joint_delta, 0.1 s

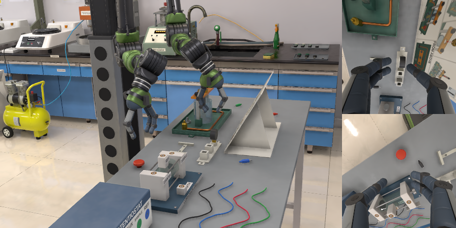R joints 49 -12 112 -36 -83 -115, 251 -515 149, 0 0 -100, 42 91 0, 51, tips 0 -34 145, 12 33 146, -12 34 147. L joints -59 19 75 -35 -75 -117, 407 -211 146, -1 1 -100, 100 1 -1, 32, tips 0 25 146, 12 -24 146, -12 -24 146. Torso joints 735. Base. Camera 860 -1694 651, -37 87 -32, 93 37 -5

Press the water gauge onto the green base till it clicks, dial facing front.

R500499502500500500499t500500500i500500500m500500500 L497561354481571557501t500500500i500500501m500500500 B500500500
